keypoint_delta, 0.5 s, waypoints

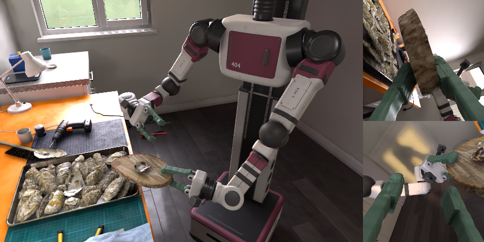R -93 476 727, 58 10 -81, -49 83 -26, 50. L -53 547 586, -94 -17 31, 16 -99 -5, 19. Camera 1337, 0 52 86, 100 1 0

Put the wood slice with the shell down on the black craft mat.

R515559526428446466464463476 L500499501499517500504479498
